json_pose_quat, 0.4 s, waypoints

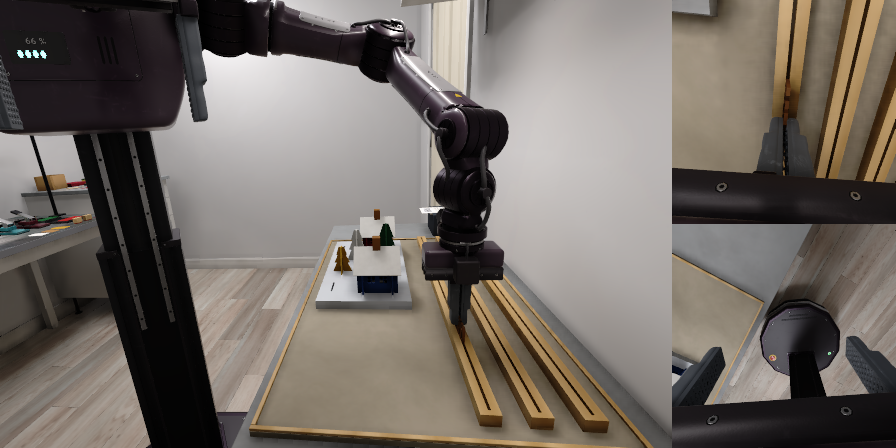R 438 69 378, 0 0 -100, 0 -100 0, 110. L 405 471 51, 0 0 -100, 55 83 0, 2. Base. Camera 739 104 349, -87 41 -27, 45 89 -7
{"right": {"position": [0.438, 0.069, 0.378], "rotation": [0.001, 1.000, 0.000, -0.001], "gripper": 0.110}, "left": {"position": [0.405, 0.471, 0.051], "rotation": [0.003, -0.290, -0.957, 0.000], "gripper": 0.002}, "base": [0.000, 0.000, 0.000]}

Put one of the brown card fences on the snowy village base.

{"right": {"position": [0.439, 0.069, 0.378], "rotation": [0.001, 1.000, 0.000, 0.000]}, "left": {"position": [0.380, 0.461, 0.134], "rotation": [0.002, -0.289, -0.957, -0.001], "gripper": 0.000}}
